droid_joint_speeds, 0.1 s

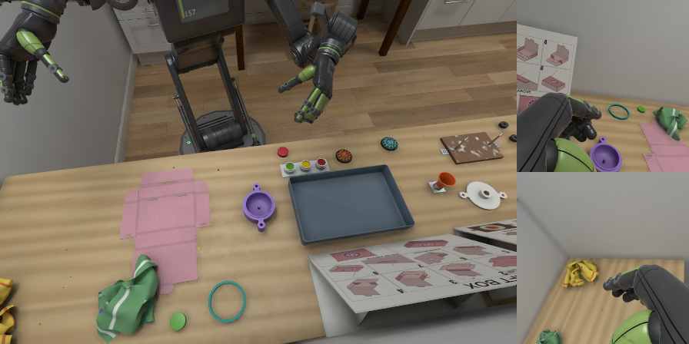R joints 15 101 13 136 -117 102 -17, 395 -441 387, 82 -3 -57, -20 -95 -23, 96, tips 15 -12 123, 21 106 124, 4 106 125, -13 107 122, -28 104 102. L joints 42 14 -10 100 59 -79 39, 555 60 274, -6 -80 -59, -99 14 -9, 91, tips 15 12 123, 19 -106 124, 4 -82 122, -12 -88 123, -28 -97 106. Torso joints 370. Base. Camera 956 -219 749, -46 22 -86, 43 90 0

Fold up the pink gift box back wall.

[0.00, 0.00, 0.00, 0.00, 0.00, 0.00, 0.00, 0.00, 0.000, 0.000, 0.000, 0.000, 0.000, 0.000, 0.000, 0.000, 0.000, 0.000, 0.000, 0.000, 0.000, 0.000, 0.000, 0.00, 0.00, 0.00, 0.00, 0.00, 0.00, 0.00, 0.26, 0.000, 0.000, 0.000, 0.000, 0.000, 0.000, -0.004, 0.017, -0.084, 0.002, 0.040, -0.174, 0.015, 0.116, -0.257, 0.000, 0.000, 0.000, 0.00]
